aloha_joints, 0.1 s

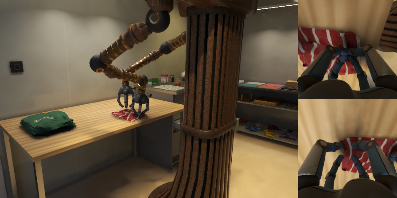R joints 17 76 -118 71 86 -60 -78, 715 -49 853, -3 0 -100, -72 70 3, 46, tips 0 -33 179, 33 0 179, 0 33 179, -33 0 179. L joints 26 62 -119 105 45 -74 139, 509 -12 825, 14 0 -99, -69 -71 -10, 5, tips 0 13 173, 9 3 171, 0 -12 173, -15 0 174. Torso joints 500. Base. Camera -684 1085 1319, 69 -69 -22, -71 -70 0
[0.457, 1.075, -2.069, 1.830, 0.786, -1.288, 2.434, 0.03, 0.000, 0.013, 0.173, 0.009, 0.003, 0.171, 0.000, -0.012, 0.173, -0.015, 0.000, 0.174, 0.300, 1.324, -2.052, 1.243, 1.499, -1.055, -1.355, 0.24, 0.000, -0.033, 0.179, 0.033, 0.000, 0.179, 0.000, 0.033, 0.179, -0.033, 0.000, 0.179, 0.500, 0.000, 0.000, 0.000]

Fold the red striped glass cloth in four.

[0.457, 1.075, -2.069, 1.830, 0.785, -1.288, 2.435, 0.00, 0.000, -0.005, 0.160, -0.019, 0.000, 0.149, 0.000, 0.018, 0.149, 0.018, 0.000, 0.148, 0.281, 1.318, -2.035, 1.233, 1.527, -1.090, -1.362, 0.25, 0.000, -0.034, 0.179, 0.033, 0.000, 0.179, 0.000, 0.034, 0.179, -0.034, 0.000, 0.178, 0.500, 0.000, 0.000, 0.000]
